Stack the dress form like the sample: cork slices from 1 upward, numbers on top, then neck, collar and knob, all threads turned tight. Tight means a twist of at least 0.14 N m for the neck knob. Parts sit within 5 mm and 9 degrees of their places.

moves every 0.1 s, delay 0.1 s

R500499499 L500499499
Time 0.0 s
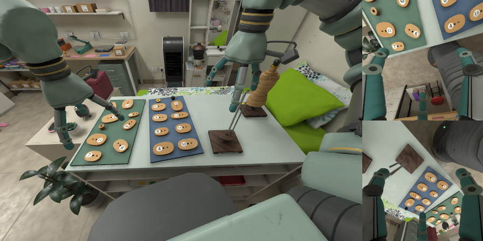C545 R538550331500600500404500472142t500418647i571541647m429541647e602516315 L432567314500600500596500529142t500582647i571459647m429459647e378522271 E483545

R502497502
R504493507
R510486517
R517478528
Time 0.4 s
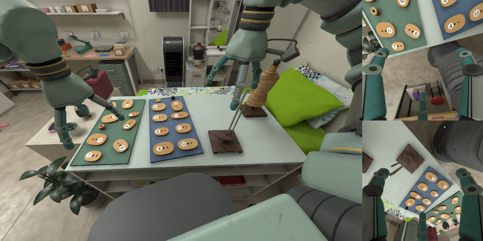C545 R539549333500600500404500472142t500418647i571541647m429541647e602516314 L432567314500600500596500529142t500582647i571459647m429459647e378522271 E483545

R524470540
R530463551
R531461553
R530463549
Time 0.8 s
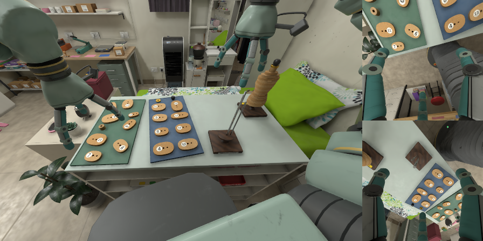C545 R548538348499600499404499472142t500418647i571541647m429541647e601509311 L432567314500600500596500529142t500582647i571459647m429459647e378522272 E483545

R523471537
R516479526
R508488514
hold
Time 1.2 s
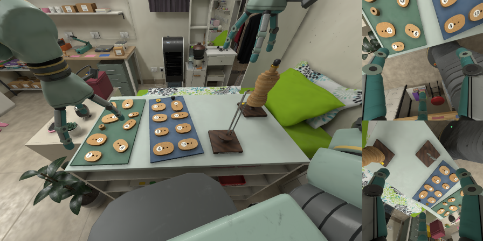C545 R556529361499600499404499472142t500418647i571541647m429541647e594500309 L432567314500600500596500529142t500582647i571459647m429459647e378522271 E483545

hold
hold
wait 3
R499498497
hold
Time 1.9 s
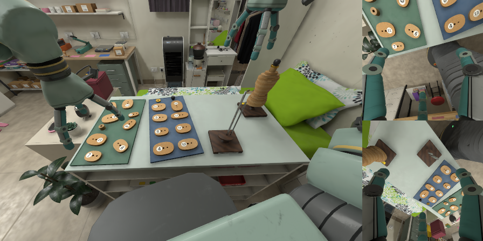C545 R556528362500600500404500472142t500418647i571541647m429541647e593499309 L432567314500600500596500529142t500582647i571459647m429459647e378522271 E483545

hold
hold
hold
B500500497
B501500489
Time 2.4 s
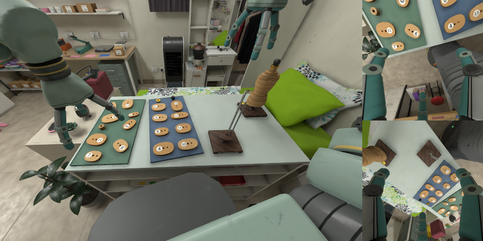C545 R556528362500600500404500472142t500418647i571541647m429541647e593499309 L432567314500600500596500529142t500582647i571459647m429459647e378522271 E483545

B502500477
B503501464
L501499499 B503501453
B504501444
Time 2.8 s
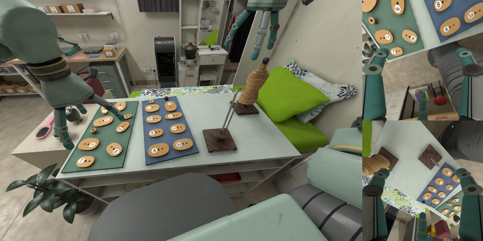C545 R556528362500600500404500472142t500418647i571541647m429541647e591499311 L432567314500600500596500529142t500582647i571459647m429459647e378522269 E483545

R500498498 B505500436
B506500429
B506501423
B506501420
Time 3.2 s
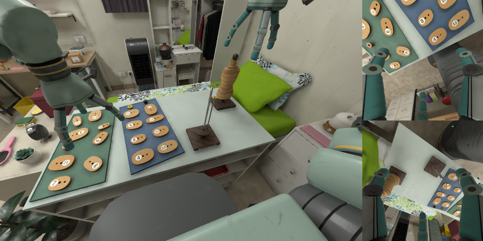C545 R556528362500600500404500472142t500418647i571541647m429541647e590499311 L432567314500600500596500529142t500582647i571459647m429459647e377522268 E483545

B506501418
B506500418
B506501420
B506501424
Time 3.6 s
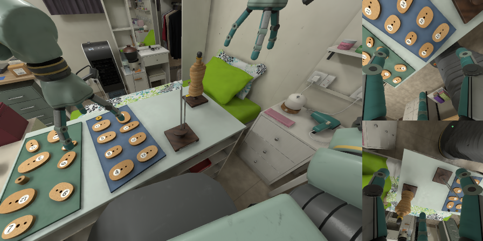C545 R556528362500600500404500472142t500418647i571541647m429541647e590499311 L432567314500600500596500529142t500582647i571459647m429459647e377522267 E483545

B505501430
B505500437
B504500446
B503501456
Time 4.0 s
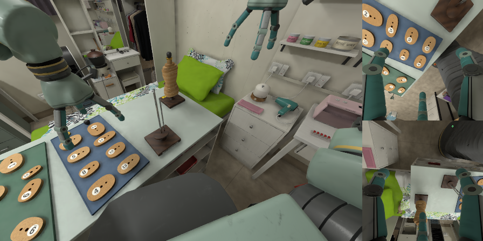C545 R556528362500600500404500472142t500418647i571541647m429541647e591499310 L432567314500600500596500529142t500582647i571459647m429459647e377522269 E483545

B502501467
B502500478
B501500490
hold
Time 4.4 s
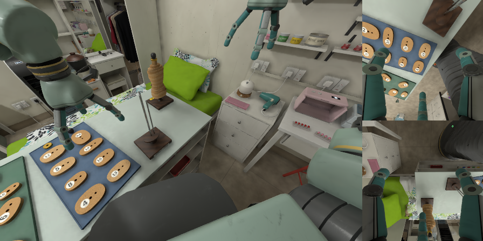C545 R556528362500600500404500472142t500418647i571541647m429541647e592499309 L432567314500600500596500529142t500582647i571459647m429459647e378522271 E483545

hold
hold
hold
hold
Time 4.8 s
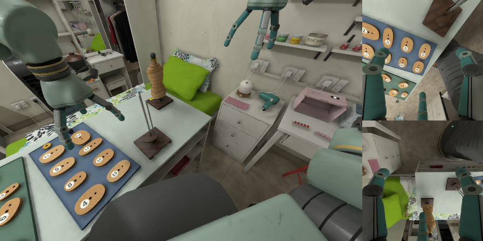C545 R556528362500600500404500472142t500418647i571541647m429541647e593499309 L432567314500600500596500529142t500582647i571459647m429459647e378522271 E483545

E501500
E514500
E540500
E575500
E608500
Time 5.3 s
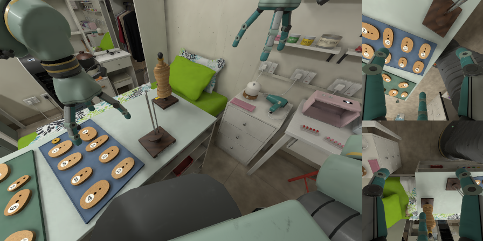C545 R567528357500600500402500480142t500418647i571541647m429541647e599499301 L439567319500600500598500521142t500582647i571459647m429459647e382522281 E488545

E632499
E644499
E642499
E626500
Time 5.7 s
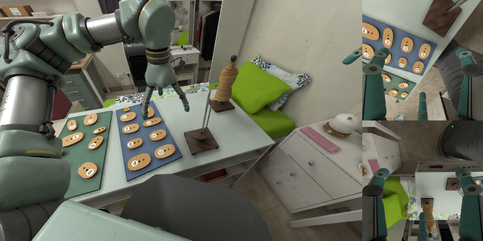C545 R622528305500600500405500532142t500418647i571541647m429541647e621499240 L493567337500600500595500468142t500582647i571459647m429459647e424522334 E518545

E598500
E562500
hold
hold
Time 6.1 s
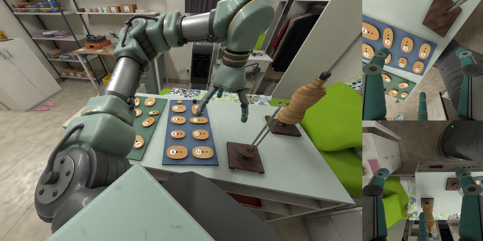C545 R641528251500600500426500567142t500418647i571541647m429541647e615499192 L535567331500600500575500433142t500582647i571459647m429459647e471522355 E542545

hold
hold
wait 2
L494500503500499500500
L488501508500497500500
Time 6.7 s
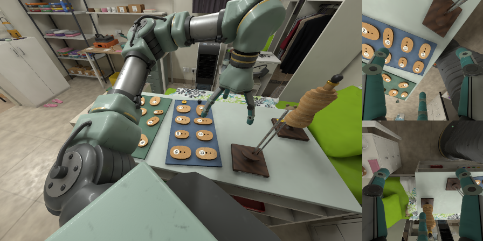C545 R642528247500600500427500569142t500418647i571541647m429541647e614499189 L538567330500600500573500432142t500582647i571459647m429459647e474522355 E543545

L476504518501490499500
L468506526501481498500
L463508532501470496500
L464509533501461496500
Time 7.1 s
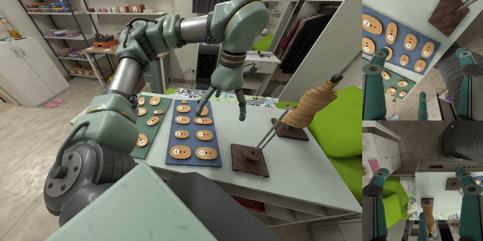C545 R641528247499600500427500569142t500418647i571541647m429541647e614499189 L532568336501600501580500440142t500582647i571459647m429459647e466524357 E543545

L467508532501455495500
L469507530501453495500
L470507529500452495500
L470507529499452495500
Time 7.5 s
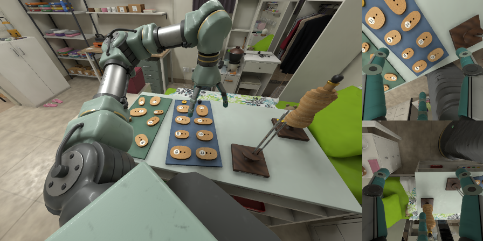C545 R642528247500600500427500569142t500418647i571541647m429541647e614499189 L520572347506600503599495487142t500582647i571459647m429459647e450531358 E543545

L470507529499452495500
L469508529498453495500
L468509529498453495500
L467509529497453495500
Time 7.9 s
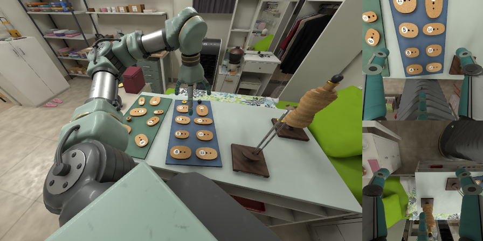C545 R642528247500600500427500569142t500418647i571541647m429541647e614499189 L510575358509599506589489545142t500582647i571459647m429459647e437537357 E543545

L467509529497452495500
L467509529496452495500
L468509528496453495500
L468510527495453495500
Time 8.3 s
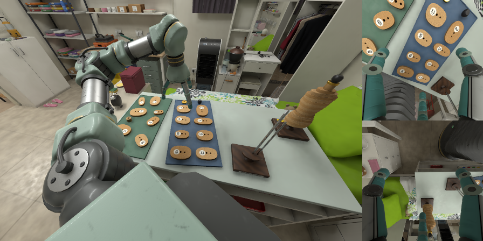C545 R642528247500600500427500569142t500418647i571541647m429541647e615499189 L498579369512599508548488587142t500582647i571459647m429459647e426543353 E543545

L468510525495453496500
L468511525495453496500
L469511524495453496500
L469511524495453496500
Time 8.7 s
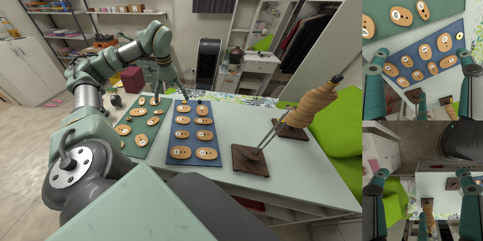C545 R642528247500600500427500569142t500418647i571541647m429541647e615499189 L487583379512599508491493599142t500582647i571459647m429459647e418547350 E543545

L471511522494453496500
L472512522494453496500
L474512521494452496500
L475512521495452497500
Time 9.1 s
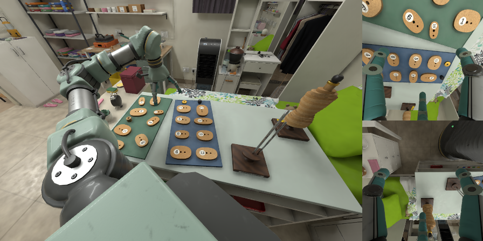C545 R642528247500600500427500569142t500418647i571541647m429541647e615499189 L477587388512599508438501578142t500582647i571459647m429459647e413550347 E543545

L477512520494453498500
L478512521494453498500
L480512521494453498500
L481512520495452498500
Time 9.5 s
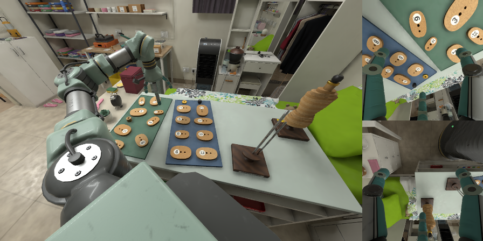C545 R642528247500600500427500569142t500418647i571541647m429541647e615499189 L468592396511599508405508530142t500582647i571459647m429459647e411552346 E543545

L483512520495452499500
L485511520495452499500
L487512521495453500500
L489513521495453500500e516502511
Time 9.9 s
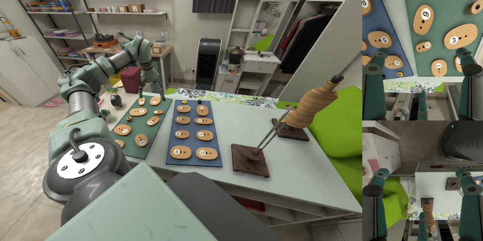C545 R642528247500600500427500569142t500418647i571541647m429541647e615499189 L462597404509599506405510471142t500582647i571459647m429459647e412553347 E543545

L490513523495453501500e519503512
L491514524496452501500e522502513
L490518528496452502500
L489521532497454502500
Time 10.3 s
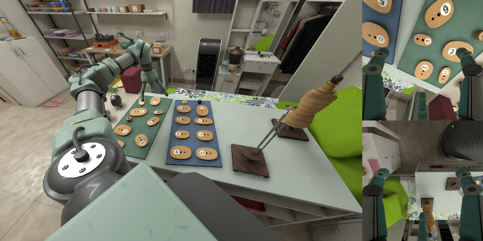C545 R642528247500600500427500569142t500418647i571541647m429541647e615499189 L458603412505600504437506423142t500582647i571459647m429459647e418554350 E543545

L487528533498464502500
L487532531499475502500
L489530522500487502500
L494522512
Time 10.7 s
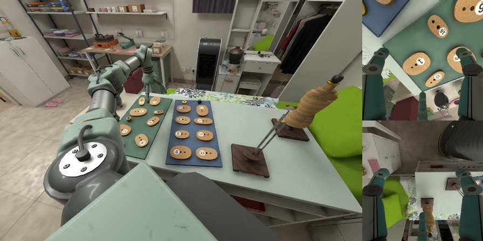C545 R642528247500600500427500569142t500418647i571541647m429541647e615499189 L453612424501600501480501402142t500582647i571459647m429459647e431557356 E543545

L497511503
hold
hold
hold
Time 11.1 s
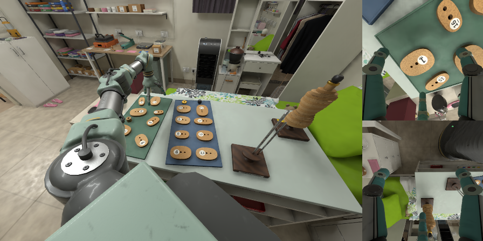C545 R642528247500600500427500569142t500418647i571541647m429541647e615499189 L452619427500600501484501401142t500582647i571459647m429459647e436560357 E543545

hold
hold
hold
L501497497
hold
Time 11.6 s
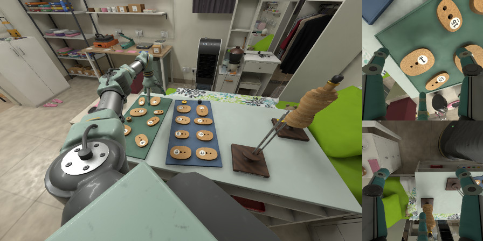C545 R642528247500600500427500569142t500418647i571541647m429541647e615499189 L452619427500600502484502401142t500582647i571459647m429459647e436560357 E543545

L500497497
L500497497
hold
hold
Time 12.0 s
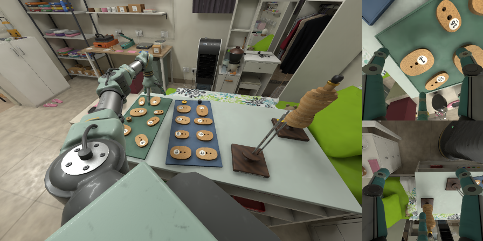C545 R642528247500600500427500569142t500418647i571541647m429541647e615499189 L452618427500600502484502401142t500582647i571459647m429459647e435560357 E543545

hold
Lt500510495i497502500m503502500
Lt500523486i495503501m505503501
Lt500527482i495503501m505503501
Lt500520485i494504501m506504501
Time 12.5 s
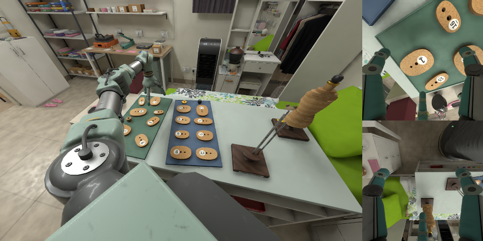C545 R642528247500600500427500569142t500418647i571541647m429541647e615499189 L452618427500600502484502401142t500592642i568461647m432461647e435559357 E543545

Lt500510491i494504500m506504500
Li494503500m506503500
Li494503500m506503500
Li493504499m507504499
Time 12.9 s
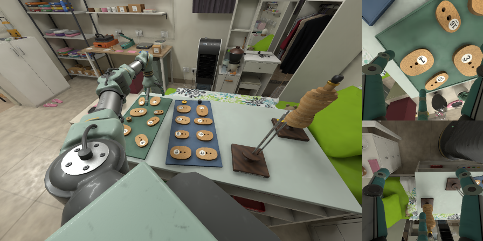C545 R642528247500600500427500569142t500418647i571541647m429541647e615499189 L452618427500600502484502401142t500611627i561465648m439465648e435559357 E543545

Li493504499m507504499
Li494503499m506503499
hold
hold
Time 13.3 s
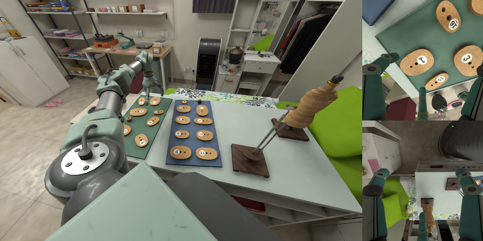C545 R642528247500600500427500569142t500418647i571541647m429541647e615499189 L452618427500600502484502401139t500612626i552470647m448470647e435559357 E543545

hold
L500508499
L500518499500501500500
L500525499
L500525499
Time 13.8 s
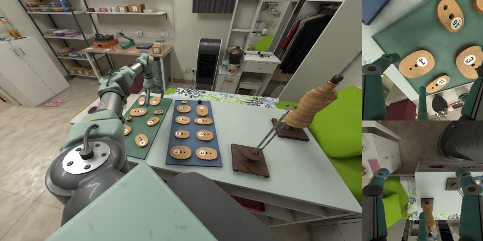C545 R642528247500600500427500569142t500418647i571541647m429541647e615499189 L452622427500600501484501401138t500612626i552470647m448470647e435561357 E543545

L500520499
L500513499
L500506498
hold
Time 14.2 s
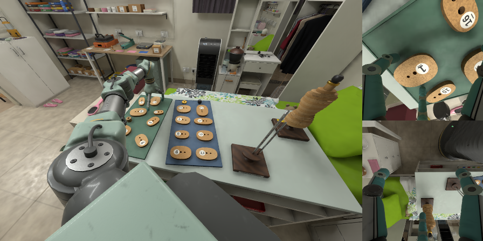C545 R642528247500600500427500569142t500418647i571541647m429541647e615499189 L452630427500600501483501401138t500612626i552470647m448470647e437565357 E543545

hold
hold
Li487508500m513508500
hold
hold
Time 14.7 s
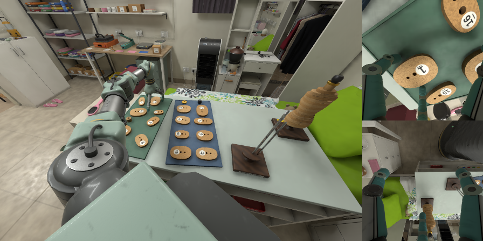C545 R642528247500600500427500569142t500418647i571541647m429541647e615499189 L452630427500600501483501401130t500612626i546473647m454473647e437565357 E543545

Li495503500m505503500
Li492503500m508503500
Li488504499m512504499
Li485504498m515504498
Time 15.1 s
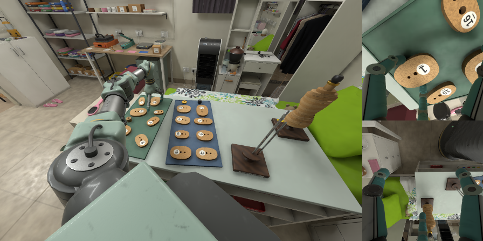C545 R642528247500600500427500569142t500418647i571541647m429541647e615499189 L452630427500600501483501401122t500612626i542477647m458477647e437565357 E543545

Li483503497m517504497
Li480503497m520503497
Li478502496m522502496
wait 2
L500492498
L501484497
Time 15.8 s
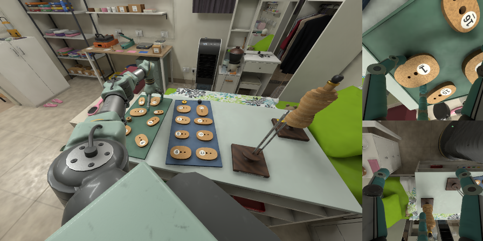C545 R642528247500600500427500569142t500418647i571541647m429541647e615499189 L452630427500600501483501401121t500612626i542478647m458478647e437565357 E543545

L504469495500501500500
L508456491500502500500
L517444483500504500500
L527439474500508500500
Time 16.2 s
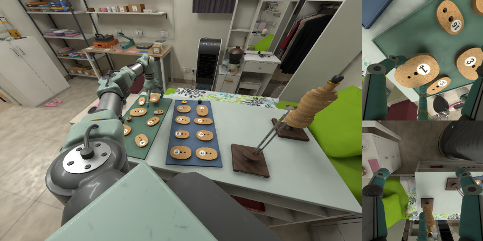C545 R642528247500600500427500569142t500418647i571541647m429541647e615499189 L454619425500600502482502402121t500612626i542478647m458477647e435561357 E543545

L536440465500513500500
L541445459500518500500
L546451454500522500500
L548455451500524500500
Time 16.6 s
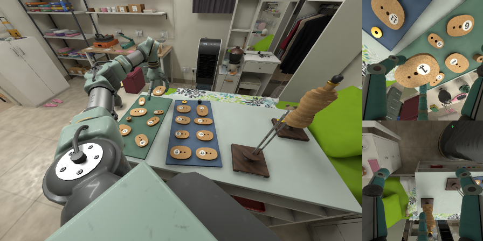C545 R642528247500600500427500569142t500418647i571541647m429541647e615499189 L466599414500600502466502406121t500612626i542478647m458477647e428553355 E543545

L550458450499525500500
L551460450499525499500
L552461450499525500500
L552462449499525500500
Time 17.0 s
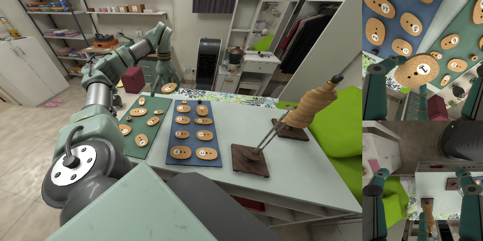C545 R642528247500600500427500569142t500418647i571541647m429541647e615499189 L484584396501600502439502421121t500612626i542478647m458477647e429548355 E543545

L552462450499525500500
L552462450499525500500
L553462451499525500500
L553462451500525500500e543468503
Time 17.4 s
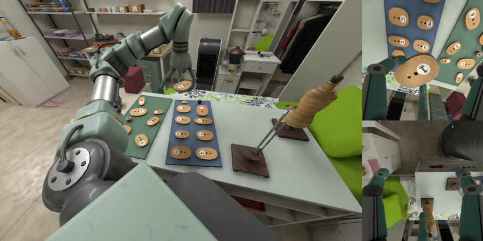C545 R642528247500600500427500569142t500418647i571541647m429541647e615499189 L502571379501600501418502443121t500612626i542478647m458477647e438540357 E543545

L553463451500525499500e546468501
L553463452500525499500e550467498
L554463452499525499500
L555464453499524500500
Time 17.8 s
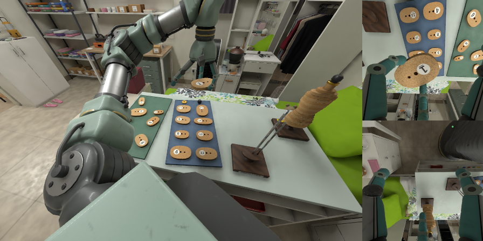C545 R642528247500600500427500569142t500418647i571541647m429541647e614499189 L521558362502600501404502471121t500612626i542478647m458477647e454529358 E543545

L556466453500524500500
L557469453500524500500
L558472453500524499500
L559477453500524499500
